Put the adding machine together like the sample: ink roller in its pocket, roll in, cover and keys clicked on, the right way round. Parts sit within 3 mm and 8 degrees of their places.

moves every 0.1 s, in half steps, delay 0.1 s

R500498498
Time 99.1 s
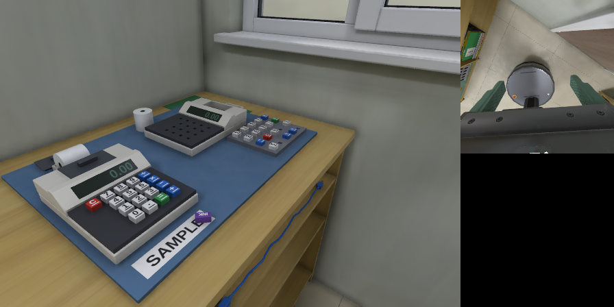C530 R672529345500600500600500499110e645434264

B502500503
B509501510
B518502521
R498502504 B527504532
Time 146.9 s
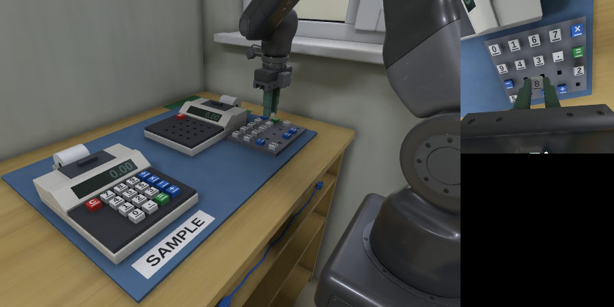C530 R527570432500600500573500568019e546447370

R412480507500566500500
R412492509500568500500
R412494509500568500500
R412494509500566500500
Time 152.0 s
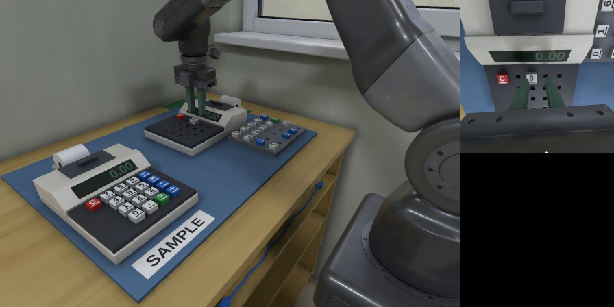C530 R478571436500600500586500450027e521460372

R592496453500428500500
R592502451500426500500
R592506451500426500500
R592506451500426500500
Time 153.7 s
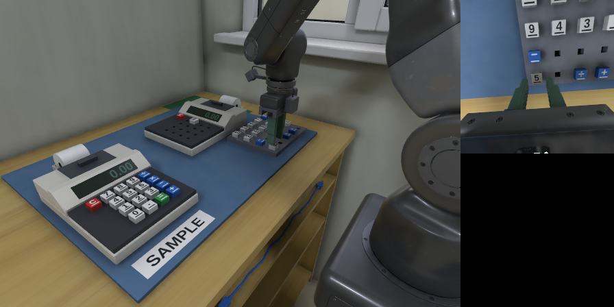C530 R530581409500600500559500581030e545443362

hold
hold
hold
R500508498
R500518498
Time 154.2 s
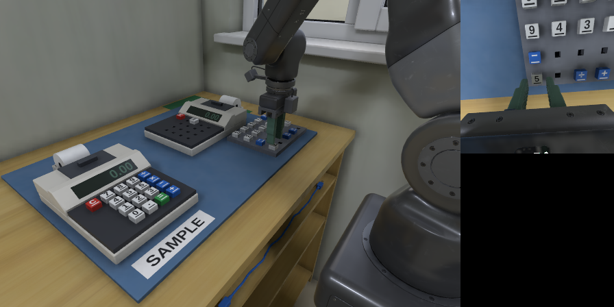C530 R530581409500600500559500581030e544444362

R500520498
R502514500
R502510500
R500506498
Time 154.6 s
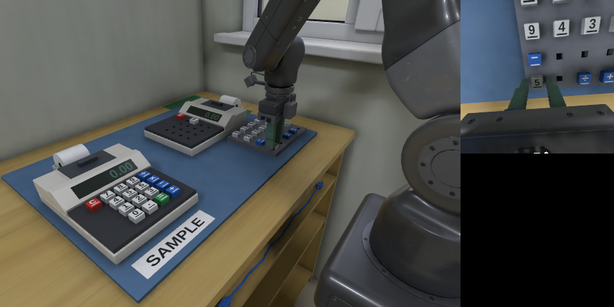C530 R530585409500600500559500581030e542446365

hold
hold
R502498498500500500470
hold
hold
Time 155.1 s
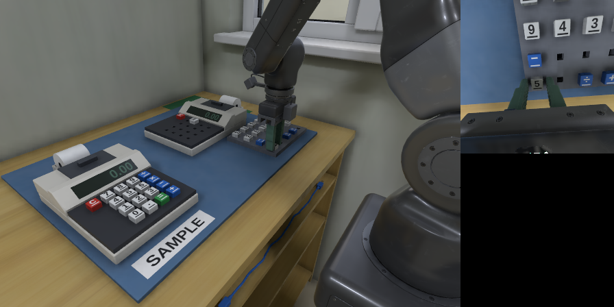C530 R530585409500600500559500581030e542446366

hold
R500500500
hold
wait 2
R500488498
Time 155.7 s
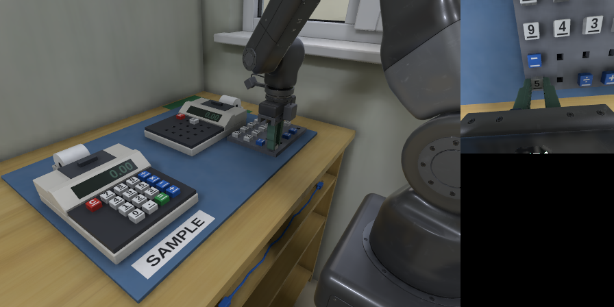C530 R530586409500600500559500581019e542446366

R498474500500502500500
R488448504500510500500
R470430510500522500500
R440436520500544500500
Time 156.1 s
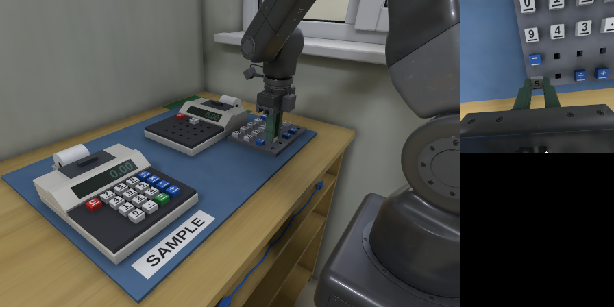C530 R528578410500600500563500577019e544443362

R414454531500564500500
R402476537500574500500
R402488537500574500500
R402492537500574500500
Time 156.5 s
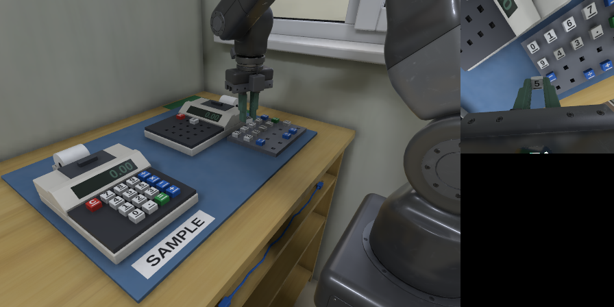C530 R510569417501600500592500540019e541443359

R402492537500576502500
R402494537502576502500
R402494535502574502500
R404502535500574500500
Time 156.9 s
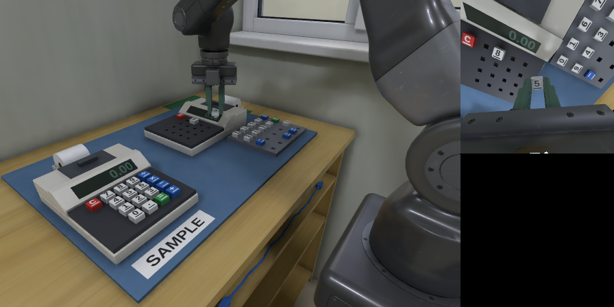C530 R488568425500600500599500485019e530451364

R410512535500570500500
R432528524502552502500
R460538514502532502500
R484528506500516502500
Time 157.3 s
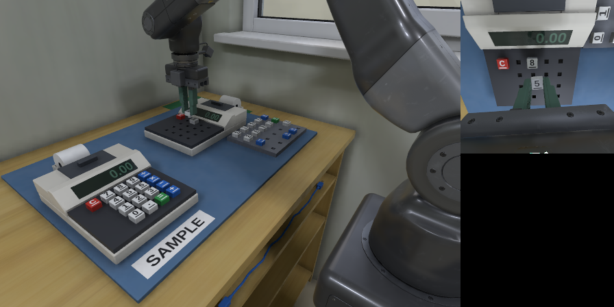C530 R471572431501600500583499444019e518460369

hold
R502498498
hold
hold
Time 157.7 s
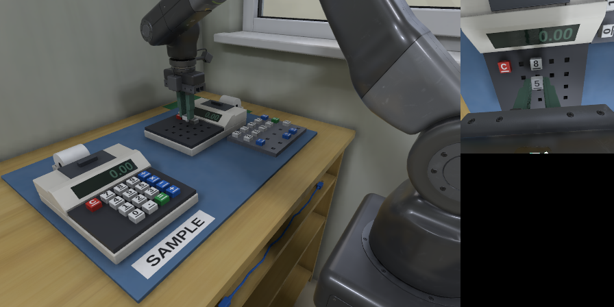C530 R470575432500600500580500441019e516463371

hold
R502508498
R502518498
R502522498
R502518498
R500516498
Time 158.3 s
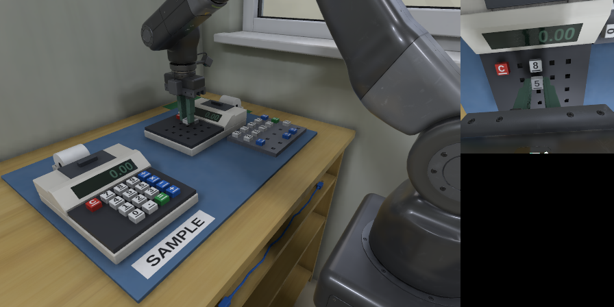C530 R470578432500600500581500441019e515465372

R500518500
R500520500
R502526500
hold
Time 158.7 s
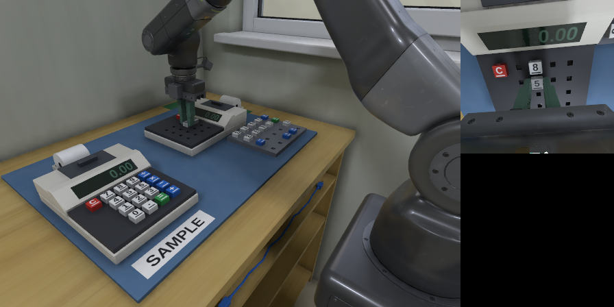C530 R470580432500600500581500441019e514466373

hold
R502510500
R502496500
R502494500
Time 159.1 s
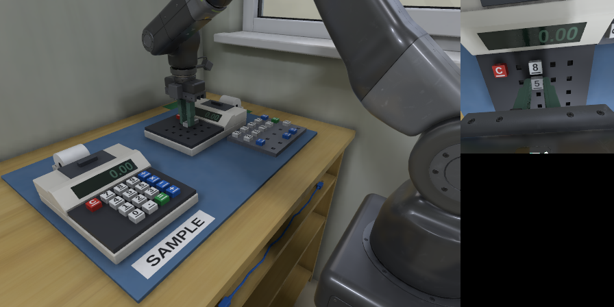C530 R470580432500600500581500441019e514466373

hold
hold
R502496500502500500510
R502498500502500500508
hold
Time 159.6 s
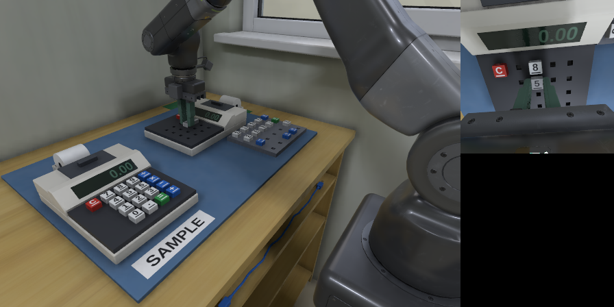C530 R470580432500600500581500441019e514465372

hold
R500500498
hold
hold
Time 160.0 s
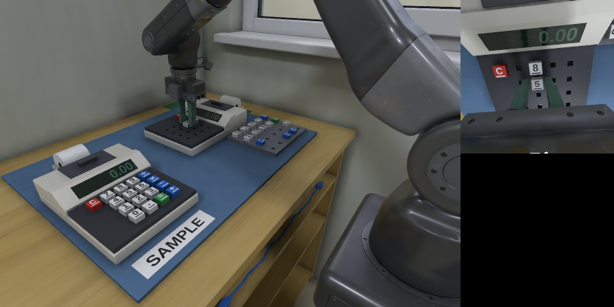C530 R470580432500600500581500441027e514465372

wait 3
R502488498
R504474500500498500500
R524454504500486500500
R548444508500472500500
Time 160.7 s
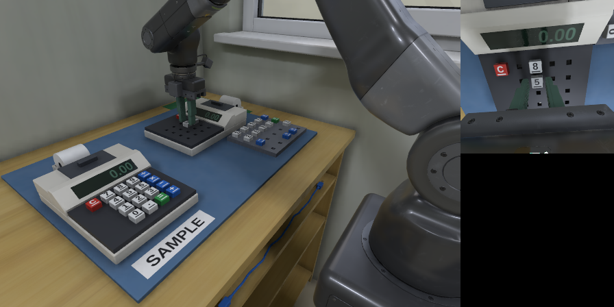C530 R470577432500600500581500441027e515464371

R584456516500452500500
R612478521498434500503
R624494523498426500500
R624502523500426500500
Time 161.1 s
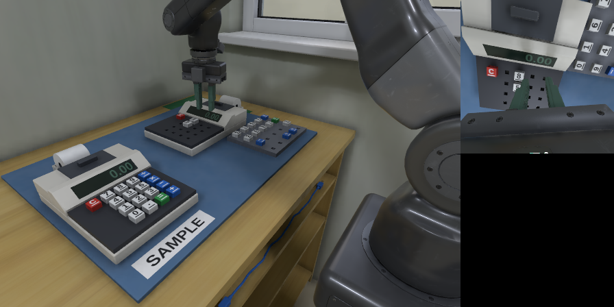C530 R486569435500600500596500471027e526456371

R624506523502426498500
R624506523502426498500
R624506523500424498500
R624508523500424500500
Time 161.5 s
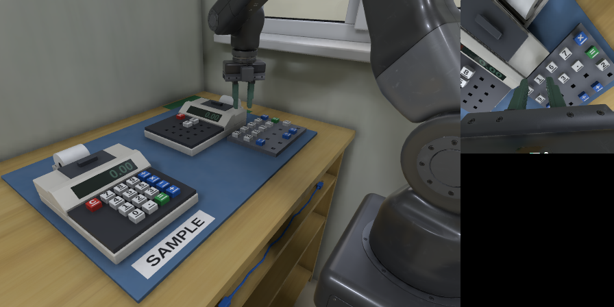C530 R513570441500600500597500526030e539452374

R622518523500426500500
R614530521500432498500
R582542516500450498500
R548544506500470498500
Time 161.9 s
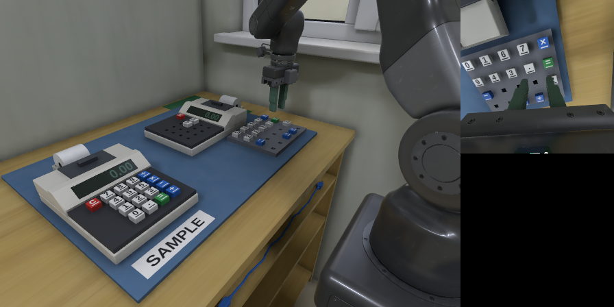C530 R539574446499600500569501572030e550452380

R520530500
R504508498502496500500
R500498498
R500498498
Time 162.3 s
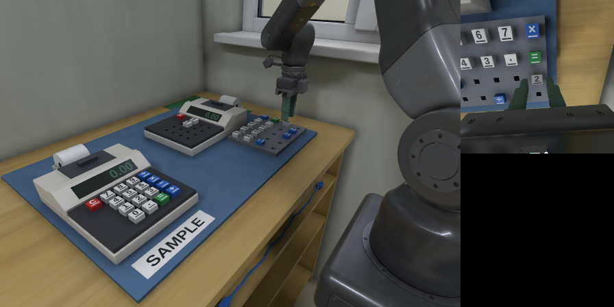C530 R546581448500600500559500581030e551454384

R500500498
R500508498
R500516498
R500518498
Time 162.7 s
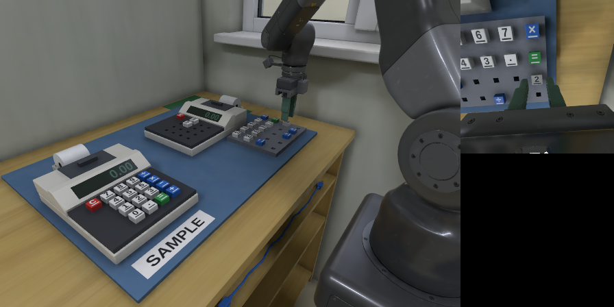C530 R546582448500600500559500581030e551455385

R500514498
R500510496
R500506496
hold
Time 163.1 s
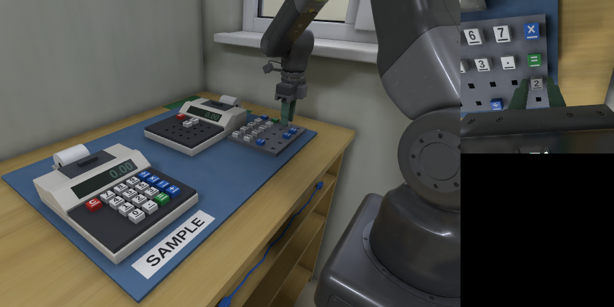C530 R546585448500600500559500581030e550457387

hold
R502498498500500500470
hold
R500498498
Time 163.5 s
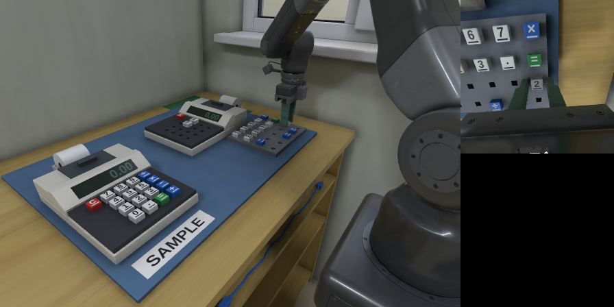C530 R546586448500600500559500581030e550457387

hold
hold
hold
hold
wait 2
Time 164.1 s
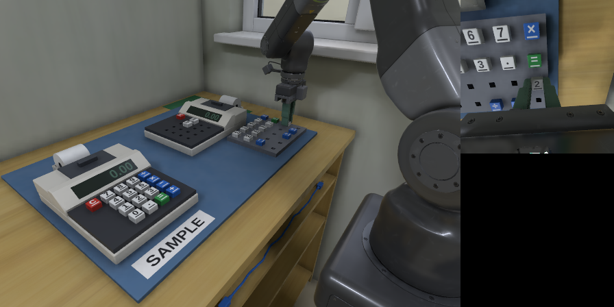C530 R546586448500600500559500581019e550457387

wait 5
R500498496
hold
hold
hold
R502486498
R500472496500502500500
R490450494500506500500
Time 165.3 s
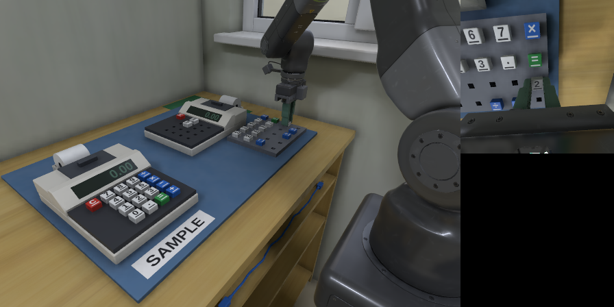C530 R546585448500600500559500581019e551456386

R474432492500514500500
R442430482500532500500
R410440475500550500500
R390460469500562500500
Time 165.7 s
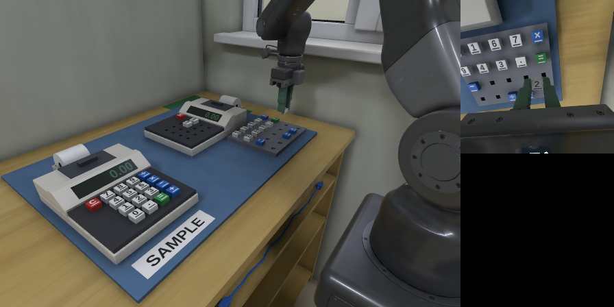C530 R539572446500600500569500573019e550451378

R384478467500566500500
R382488467500568500500
R382492467500568502500
R380492467500568502500
